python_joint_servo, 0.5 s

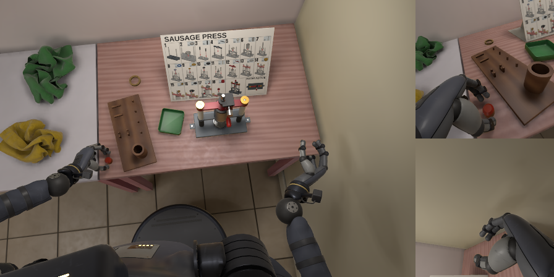R joints -54 38 19 126 135 45 21, 353 -510 1000, 100 -4 -6, -6 -93 -35, 35, tips 15 22 125, 24 72 125, 6 72 125, -10 40 66, -21 39 60. L joints 39 58 -93 104 -6 -27 112, 428 189 791, 0 -42 -91, -100 -1 0, 39, tips 15 -20 125, 24 -73 125, 6 -74 125, -10 -40 66, -21 -39 60. Torso joints 796. Base. Camera 169 -174 1869, 27 -3 -96, -11 -99 0
right.servo_j([-0.950, 0.656, 0.330, 2.196, 2.352, 0.791, 0.372])
right.gripper.move(0.035)
right.move_thumb(0.015, 0.022, 0.125)
right.move_index(0.024, 0.072, 0.125)
right.move_middle(0.006, 0.072, 0.125)
right.move_ring(-0.010, 0.040, 0.066)
right.move_little(-0.021, 0.039, 0.060)
left.servo_j([0.683, 1.014, -1.615, 1.821, -0.113, -0.469, 1.957])
left.gripper.move(0.039)
left.move_thumb(0.015, -0.020, 0.125)
left.move_index(0.024, -0.073, 0.125)
left.move_middle(0.006, -0.074, 0.125)
left.move_ring(-0.010, -0.040, 0.066)
left.move_little(-0.021, -0.039, 0.060)
torso.move(0.796)
base.move(0.000, 0.000, 0.000)

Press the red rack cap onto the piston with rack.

right.servo_j([-0.950, 0.656, 0.330, 2.196, 2.353, 0.792, 0.371])
left.servo_j([0.660, 0.986, -1.613, 1.770, -0.168, -0.448, 1.999])
left.gripper.move(0.022)
left.move_thumb(0.015, -0.028, 0.125)
left.move_index(0.024, -0.064, 0.125)
left.move_middle(0.006, -0.066, 0.125)
left.move_little(-0.021, -0.040, 0.060)
